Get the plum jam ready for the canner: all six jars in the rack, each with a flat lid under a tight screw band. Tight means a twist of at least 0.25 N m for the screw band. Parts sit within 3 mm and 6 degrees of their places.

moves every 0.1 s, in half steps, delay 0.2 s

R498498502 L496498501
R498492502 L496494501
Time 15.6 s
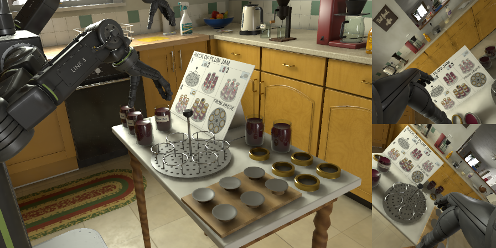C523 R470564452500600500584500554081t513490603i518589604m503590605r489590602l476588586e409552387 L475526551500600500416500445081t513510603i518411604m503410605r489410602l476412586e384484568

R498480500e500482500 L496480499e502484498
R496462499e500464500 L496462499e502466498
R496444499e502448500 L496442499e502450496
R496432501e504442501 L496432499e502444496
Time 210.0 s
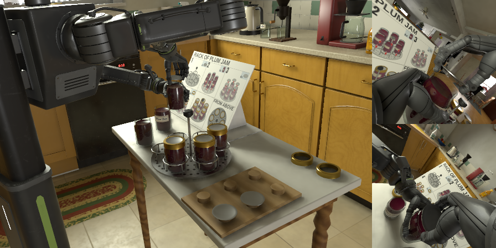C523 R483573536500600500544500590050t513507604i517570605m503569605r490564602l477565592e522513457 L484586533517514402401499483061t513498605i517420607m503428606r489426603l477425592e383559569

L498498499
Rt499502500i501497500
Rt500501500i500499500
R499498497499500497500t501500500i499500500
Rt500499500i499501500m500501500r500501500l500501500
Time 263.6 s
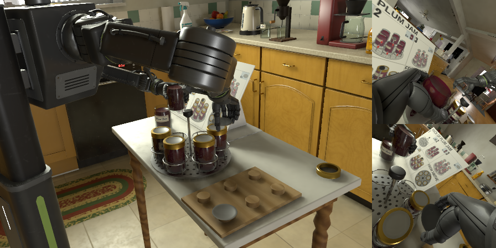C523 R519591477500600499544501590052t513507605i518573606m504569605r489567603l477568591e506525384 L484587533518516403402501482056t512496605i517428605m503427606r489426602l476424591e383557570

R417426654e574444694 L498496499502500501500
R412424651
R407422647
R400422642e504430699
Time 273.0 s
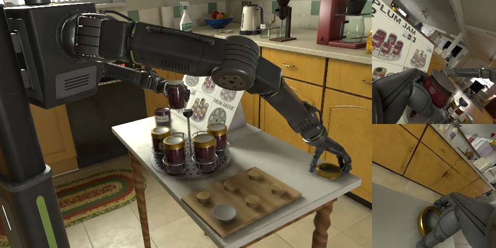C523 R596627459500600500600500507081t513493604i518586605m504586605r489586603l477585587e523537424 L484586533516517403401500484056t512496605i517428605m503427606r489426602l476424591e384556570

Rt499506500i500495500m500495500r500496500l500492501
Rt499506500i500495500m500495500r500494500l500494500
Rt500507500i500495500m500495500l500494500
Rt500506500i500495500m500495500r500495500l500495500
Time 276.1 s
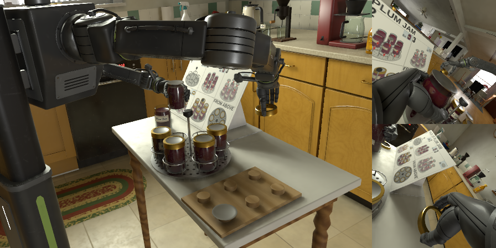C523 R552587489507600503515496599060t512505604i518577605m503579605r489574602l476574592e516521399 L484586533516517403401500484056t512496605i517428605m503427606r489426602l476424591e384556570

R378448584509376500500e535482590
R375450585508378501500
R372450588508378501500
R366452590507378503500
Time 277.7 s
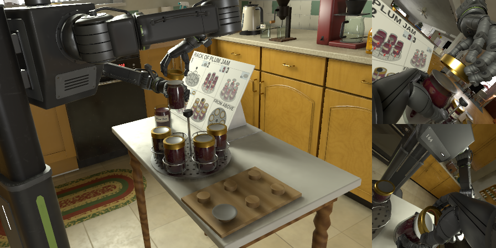C523 R485567534486598511402488483060t512505604i518577605m503579605r489574602l476574592e520516464 L484586533516517403401500484056t512496605i517428605m503427606r489426602l476424591e384556570

R498498499
hold
R499502497
R499508497
R500512496
R500514496499498502500
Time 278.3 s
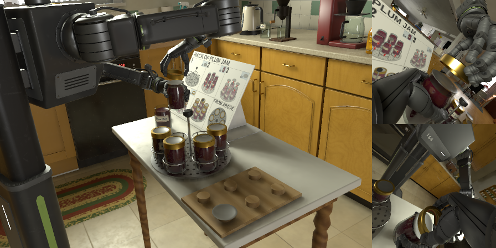C523 R485567534486598511402488483060t512505604i518577605m503579605r489574602l476574592e520516464 L484586533516517403401500484056t512496605i517428605m503427606r489426602l476424591e384556570

R500514496
R500516496
R499514497
R499514497
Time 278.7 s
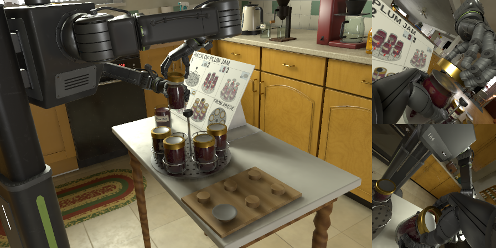C523 R485570534485598510402487482060t512505604i518577605m503579605r489574602l476574592e520518464 L484586533516517403401500484056t512496605i517428605m503427606r489426602l476424591e384556570

R498512499
R495508502
R491504505499500497500
R489502504491500490500
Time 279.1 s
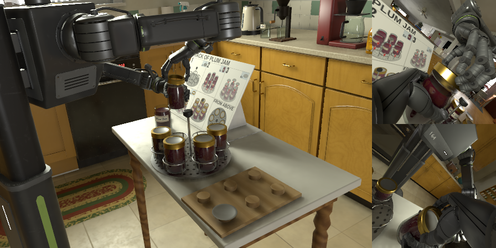C523 R485572534485598510402487482060t512505604i518577605m503579605r489574602l476574592e520519464 L484586533516517403401500484056t512496605i517428605m503427606r489426602l476424591e384556570

R489504504486500483500
R492504503481500479500e482474536
R495504502481500479500
R496506500488500484500e483468528
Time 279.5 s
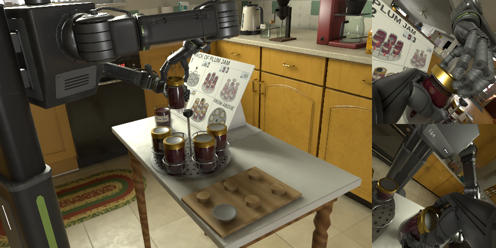C523 R484573535490599506402491483060t512505604i518577605m503579605r489574602l476574592e519518466 L484586533516517403401500484056t512496605i517428605m503427606r489426602l476424591e384556570

R498506499
R499508497
R499506497
hold
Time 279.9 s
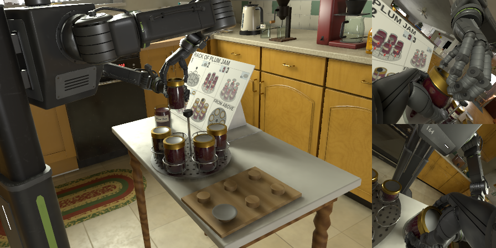C523 R484574535498600499401498483060t512505604i518577605m503579605r489574602l476574592e516514471 L484586533516517403401500484056t512496605i517428605m503427606r489426602l476424591e384556570

hold
R499502497
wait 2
R496500498500520500500 L498496499500490500500
R496500498500544500500e512488473 L498496499500478500500
R495500498500578500500 L496496498500462500500
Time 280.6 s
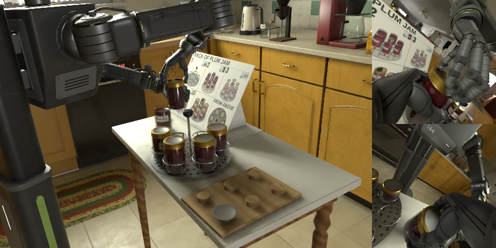C523 R484575535499600499401499483060t512505604i518577605m503579605r489575602l476574592e516514471 L484586533516517403401500484056t511496605i517428605m503427606r489425602l476424591e384556570

R493500497501604498500 L496496498503448499500
R493500497501622498500e522456420 L495496496502438501500
R492500499500630500500e509434434 L497496497502434501500t502461494m501514497r501509500
R491500500502634501500e494412454 L495496496502432501500
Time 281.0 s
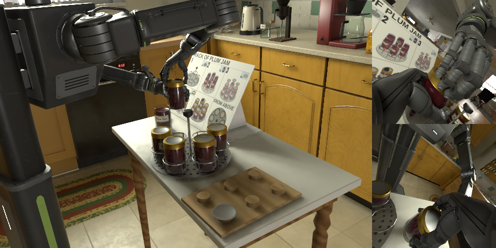C523 R484575535500600499401500515060t512505604i518577605m503579605r489575602l476574592e519511464 L485587534531517406405500468056t511496605i517428605m503427606r489425602l476424591e378558570

R490500502502632501500 L495496498502434501500
R490498502504608502500 L495496498500444500500
R494496499504580502500e426372544 L494494499500458500500
R495496498501558503500t498519499m501495500r499497500e446420533 L495494498500468500500
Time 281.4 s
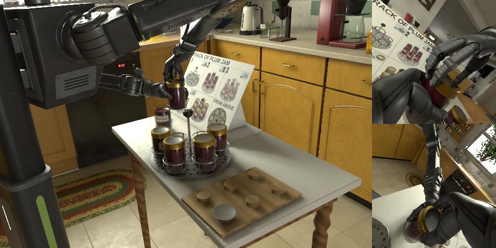C523 R483576535501600498434502575060t513505604i518577605m504579605r490575602l476574592e519498456 L486587534561518423422500438055t511495605i517428605m503427606r489425603l475424591e368567565

R497500497501546503500e485478509 L496496498500474500500
R496500498499544502500 L499496497502476501500
R498500499502544501500e543562473 L499496497503476499500
R497500501501564498500t501518499m500493500e553596473 L499496497503468499500
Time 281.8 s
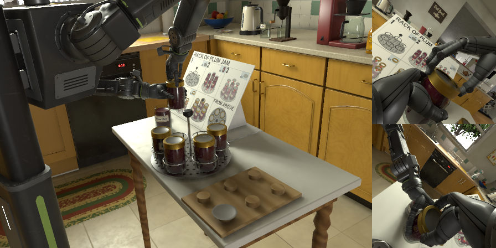C523 R482575535500600499468501595060t512505604i518576605m504579606r489574602l476574592e510482461 L485587535575518437436499423055t512496605i517428605m503427606r489426603l476424591e365575558

R498502504501590498500 L499496497500454500500
R502500505502616496500t503518499 L499496497500442500500t503461494r500508500
R503500508503630497500 L499496497500436500500e518572385
R501500507503636497500e469518591 L496496498500432500500
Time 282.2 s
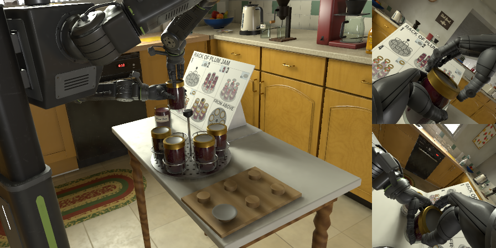C523 R482576535500600498497502600060t510505604i518577605m504579605r488575602l476574592e517493457 L486587535584518449448500414056t511496605i517428605m503427606r489426603l476424591e364581550

R499500506502638496500e437480614 L496496498500430500500
R500502504500638496500e406442625 L496496498500430500500
R503500503500636496500e386428620 L497496497500430500500
R504500502500622496500e390440600 L495494496500438500500
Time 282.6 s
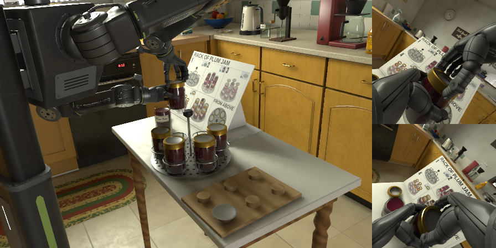C523 R482576537499600499562501579060t512505605i518577605m504579606r488574602l476574592e514497468 L486587536596518481480500402055t512496605i517428605m503427606r489426603l476424591e367592533

R503498499498602495500e404456578 L498494495500448500500
R503498499500572496500e431474553 L498494495500464500500
hold
L497496497500490500500
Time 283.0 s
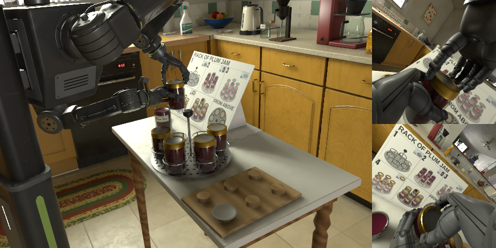C523 R483576538500600499597501524060t513505605i518576605m504578606r488574602l476574592e498488484 L486587537597518514514500401055t512496605i517428605m503427606r489426603l476424591e375596516

hold
hold
hold
Rt501517499i499492500m500495499r501497500
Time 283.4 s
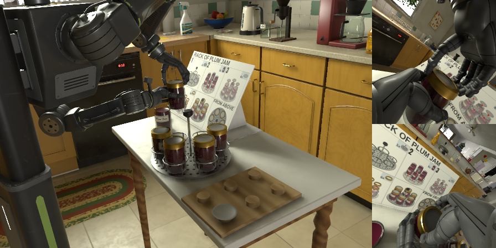C523 R483576538501600499600499507060t512505605i518576605m504578606r488574602l476574592e493486487 L486587537596518522523500403055t512496605i517428605m503427606r489426603l476424591e378597512

R498498499500496500500t500508500i500496500m500498500r501499500
R496498498500480500500t500499500i500501500m500501500r500501500
R496498498502458501500l500501500
R495498496502424501500t500499500i500502500m500502500r500502500l501500500 L499496497500508500500
R493498495501398503500t499499500i500503500m500503500r500503500l500501500e561502437 L499498497500516500500
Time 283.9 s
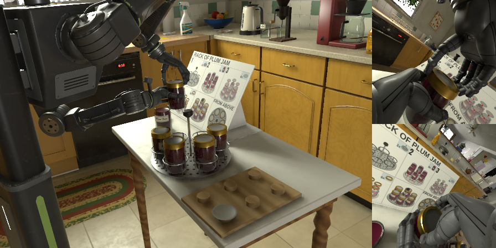C523 R483576538501600499600500509062t512503604i518577605m504579605r489574602l476574592e493485487 L486587537596518523523500403055t513496605i517428605m503427606r489426603l476424591e378597512

R492498492499378502500t499497500i500504500m500504500r500504500l500504499e586524413 L498498499500528500500
R491498492501368503500t499490499i500508500m500508500r500511500l499511496e603550395 L498498499500538500500
R492498492502364501500t500492500i500506500m500505500r501508500l500509496e604564384 L497498501500544500500
R495498491504364502500m500502500r501506500e594570380 L497496501500548500500
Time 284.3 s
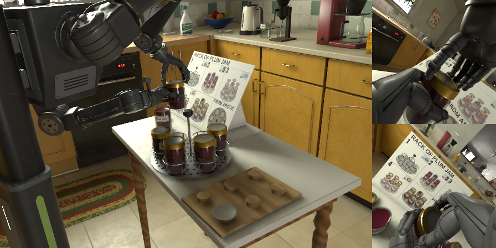C523 R483576538500600499585501552068t512500604i518580605m504582606r488577602l477576591e501485479 L486586537597518516517500401055t513496605i517428605m503427606r489426603l476424591e376596514

R498496490504364502500e573560390 L496496498500548500500
R500496491504366502500e555554406 L496496500500548500500
R501496492504374502500e534536432 L496496500500546500500
R502494496505386502500e520528459 L496498500500542500500
